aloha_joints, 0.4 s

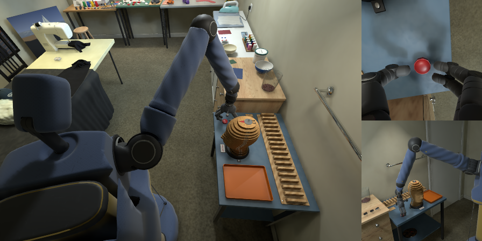R joints 128 33 136 103 19 18 76, 488 -804 23, 0 0 -100, 51 86 0, 49, tips 0 -37 160, 15 35 161, -15 35 161. Torso joints 618. Base. Camera -281 -339 1060, 63 -9 -77, -20 -98 -5
[2.230, 0.578, 2.366, 1.802, 0.335, 0.315, 1.330, 0.32, 0.000, -0.037, 0.160, 0.015, 0.035, 0.161, -0.015, 0.035, 0.161, 0.618, 0.000, 0.000, 0.000]

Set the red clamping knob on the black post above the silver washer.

[2.189, 0.595, 2.394, 1.786, 0.330, 0.292, 1.341, 0.32, 0.000, -0.037, 0.160, 0.015, 0.035, 0.161, -0.015, 0.034, 0.161, 0.618, 0.000, 0.000, 0.000]
